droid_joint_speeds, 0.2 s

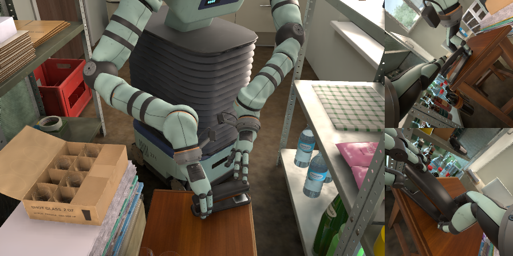R joints 18 45 -1 101 36 -65 63, 540 -417 444, 2 4 -100, 92 -38 0, 30, tips 12 17 104, 16 59 105, 3 60 105. L joints 81 -6 -82 50 162 36 -114, 529 -273 455, 25 -27 -93, -61 70 -37, 23, tips 47 -87 63, 24 -118 82, 4 -128 87. Torso joints 22. Camera 919 -778 1012, -63 55 -55, 66 76 0

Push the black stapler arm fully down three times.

[0.00, 0.00, 0.00, 0.00, 0.00, 0.00, 0.00, 0.81, 0.000, 0.000, 0.000, 0.000, 0.000, 0.000, 0.000, 0.000, 0.000, -0.07, -0.09, 0.03, -0.22, -0.09, -0.16, 0.09, 0.70, 0.000, 0.000, 0.000, -0.011, -0.002, 0.011, 0.000, 0.000, 0.000, 0.000]
